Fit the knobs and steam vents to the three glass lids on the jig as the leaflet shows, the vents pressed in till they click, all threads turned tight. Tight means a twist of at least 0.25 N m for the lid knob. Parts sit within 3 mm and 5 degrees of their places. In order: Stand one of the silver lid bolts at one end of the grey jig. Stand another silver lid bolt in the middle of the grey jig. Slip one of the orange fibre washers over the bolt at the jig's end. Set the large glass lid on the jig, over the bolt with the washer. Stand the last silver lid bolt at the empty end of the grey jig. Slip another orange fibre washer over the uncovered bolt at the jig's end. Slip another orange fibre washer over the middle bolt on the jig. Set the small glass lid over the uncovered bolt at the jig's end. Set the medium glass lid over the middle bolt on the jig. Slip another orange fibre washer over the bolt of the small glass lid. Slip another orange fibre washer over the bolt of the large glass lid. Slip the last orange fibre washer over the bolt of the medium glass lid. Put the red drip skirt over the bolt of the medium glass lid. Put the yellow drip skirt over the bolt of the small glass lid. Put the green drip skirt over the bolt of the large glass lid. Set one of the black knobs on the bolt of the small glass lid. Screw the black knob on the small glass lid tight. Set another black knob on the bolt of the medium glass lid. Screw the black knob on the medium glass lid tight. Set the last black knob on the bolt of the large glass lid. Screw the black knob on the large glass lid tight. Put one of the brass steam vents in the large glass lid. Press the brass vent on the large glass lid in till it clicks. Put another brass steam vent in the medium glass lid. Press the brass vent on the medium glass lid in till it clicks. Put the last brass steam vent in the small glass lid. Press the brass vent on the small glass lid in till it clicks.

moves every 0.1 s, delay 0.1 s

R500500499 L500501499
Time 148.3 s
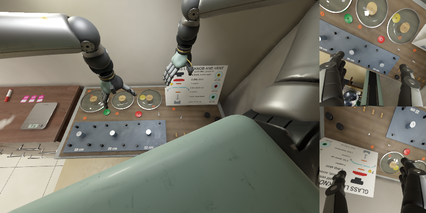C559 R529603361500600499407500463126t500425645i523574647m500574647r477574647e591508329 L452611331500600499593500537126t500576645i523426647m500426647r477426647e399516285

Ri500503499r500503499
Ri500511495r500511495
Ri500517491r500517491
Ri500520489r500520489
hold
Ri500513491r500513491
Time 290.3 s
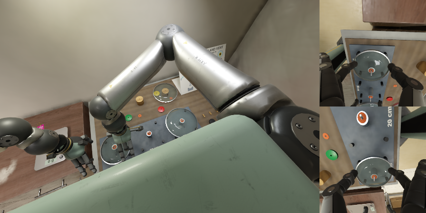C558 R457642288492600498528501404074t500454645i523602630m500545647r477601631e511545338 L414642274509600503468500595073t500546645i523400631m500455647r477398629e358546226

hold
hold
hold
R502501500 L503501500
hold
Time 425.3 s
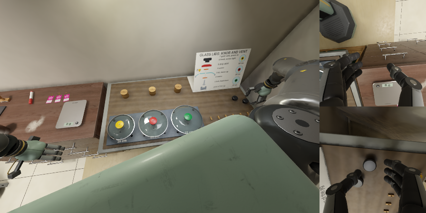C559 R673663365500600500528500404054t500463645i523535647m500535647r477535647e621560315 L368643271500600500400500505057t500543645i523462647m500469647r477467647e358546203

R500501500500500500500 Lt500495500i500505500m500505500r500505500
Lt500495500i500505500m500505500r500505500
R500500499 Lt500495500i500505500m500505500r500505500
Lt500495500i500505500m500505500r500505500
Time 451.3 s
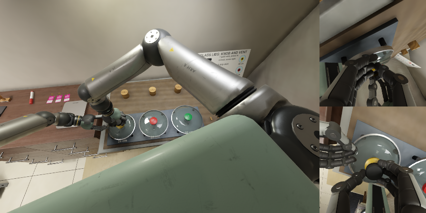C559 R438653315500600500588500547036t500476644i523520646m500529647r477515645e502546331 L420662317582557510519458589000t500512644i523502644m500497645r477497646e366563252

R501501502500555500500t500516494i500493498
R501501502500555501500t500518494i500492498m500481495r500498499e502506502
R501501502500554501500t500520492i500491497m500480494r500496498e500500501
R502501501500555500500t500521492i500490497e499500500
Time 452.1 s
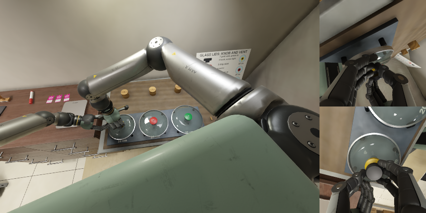C559 R438652316500600500540500409035t500477644i523520646m500530647r477514644e504552333 L420661317582557510518458589000t500512644i523502644m500497645r477497646e366563251

R503501501501555500500e501499500
R503500500501555500500e500498500 Lt500498499
R503500500500555500500e500497500
R503501500500555501500e500496501
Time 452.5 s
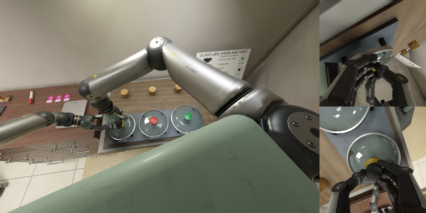C559 R439653316500600500460500408035t500477644i523520646m500530647r477514644e504552333 L420661317582557510518458589000t500512644i523502644m500497645r477497646e366563251

R503501500501554501500e500500501
R503500499500555500500e500501501 L503505498
R502500499500555500500e501501500
R502500499500554500500e498497499
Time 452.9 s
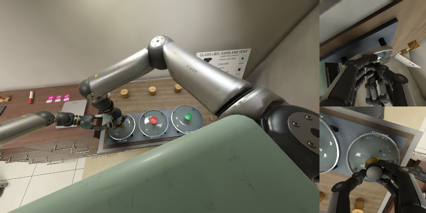C559 R439652316500600500406500467035t500477644i523520646m500530647r477514644e505551334 L420661317582557510518458589000t500512644i523502644m500498645r477497646e366562251

R502501499500554500500t500518494i500492498m500480495r500499500e499497499 L503504499
R502501498500555500500t500514496i500494499m500483496r500501501e498499499
R501500498500551500500t500516494i500493498m500482495
R501501499500532500500t500515495i500494498m500482496 L503504498
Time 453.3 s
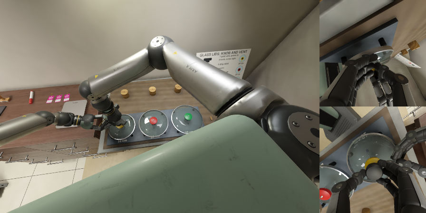C559 R440653316500600500411500545036t500476645i523520646m500530647r477514644e505552333 L420662318582557510518459589000t500512644i523502644m500497645r477497646e366563252

R501501500500512500500t500514495m500483496
Rt500517494i500493498m500482495r500499499
Rt500516494i500494498
Rt500513496i500495499m500486497
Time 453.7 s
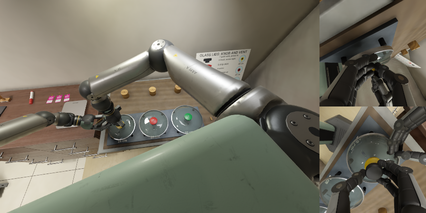C559 R440653315500600500421500562036t500476645i523520646m500529647r477514644e505554333 L420662317582557510518458589000t500512644i523502644m500497645r477497646e366563251

Rt500504499i500498500m500495499r500500501
Rt500499500i500501500m500501500r500501501 L503505498
R501501500500499500500
R501501500500498500500i500501500m500501500r500502500 Lm500496502
R501501500500496500500t500499500i500502500m500501500r500502500
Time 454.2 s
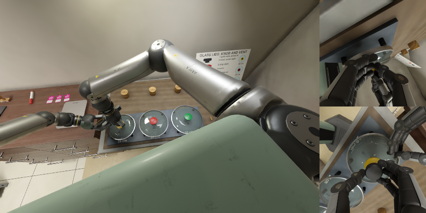C559 R439653315500600500420500560039t500474645i523521646m500531647r477515645e505554333 L420662317582557510518458589000t500512644i523502644m500497645r477497646e366563252

R502501500500491500500t500497500i500504500m500503500r500504500
R502501500500473500500t500493500i500510501m500507500r500510501 L503504498
R501500501500455500500t500493500i500512501m500506500r500513502e495485498
R501500501501447500500t500495500i500508501m500503500r500512502
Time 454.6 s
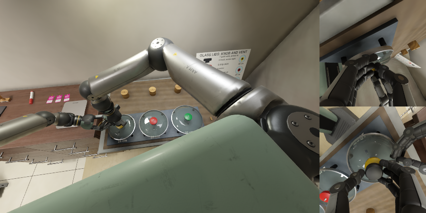C559 R440653315500600500406500534047t500470645i523526646m500535647r477521645e505553333 L420662317582557510518458589000t500512644i523502644m500497645r477497646e366563251

R501500501501446500500i500503500r500508501
R501501500500444500500m500498500e494482495
R500501501500445500500m500497500
R500500501500445500500m500496500e493480493
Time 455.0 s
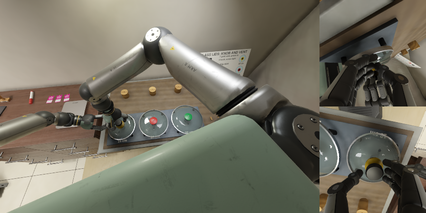C559 R440653316500600501411500455051t500467645i523532647m500536647r477531647e502545332 L420661317582557510518458589000t500512644i523502644m500497645r477497646e366563251

R500500500500445500500e494486494
R500500500500446500500m500497500e497495497
R500501500500446500500e498499498
R499501500500445500500e498499498
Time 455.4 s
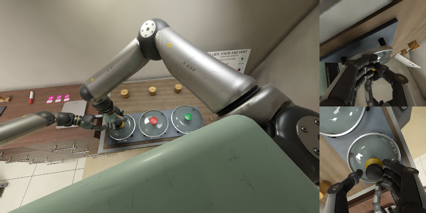C559 R439653316500600500472500404048t500467645i523532647m500533647r477531647e500540330 L420662317582557510518458589000t500512644i523502644m500497645r477497646e366563251

R499500499501445500500e498498498
R500500499501446500500e499499499
R501501499500445500500e501502501
R500501499500445500500e500504501
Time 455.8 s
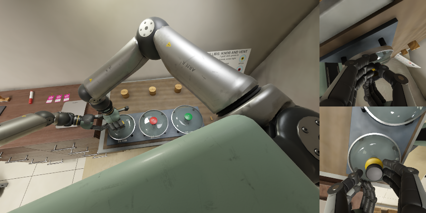C559 R438652316500600500552500415048t500467645i523532647m500532647r477531647e499539329 L420661317582557510518458589000t500512644i523502644m500497645r477497646e366563251

R500501499500445500500e499502500
R501501498501445500500e498499498
R502501497501445500500e499499499 L502505498
R501500498500445500500e499498499
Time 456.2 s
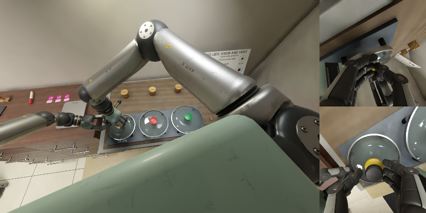C559 R438653316500600501598500481047t500467645i523532647m500532647r477531647e499540329 L420661317582557510518458589000t500512644i523502644m500497645r477497646e366563251

R501500499500446500500e500499500
R502501499500445500500e501501501 L503504498
R502501499500445500500e500499500
R502501499500446500500e499497499
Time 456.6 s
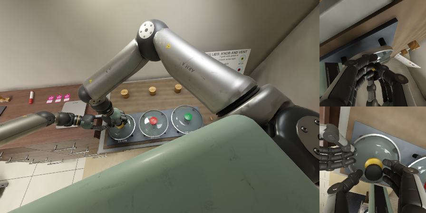C559 R438653315500600500581500559047t500467645i523532647m500532647r477531647e499540329 L420662317582557510518459589000t500512644i523502644m500497645r477497646e366563251

R503500499500445500500t500502500i500498500m500497500r500498500e501500501
R503500499501445500500t500506500i500495500m500494500r500494500
R503501499500448500500t500509500i500491500m500491500r500491500
R502500499500468500500t500507500i500490500m500494500r500495500 L502505498
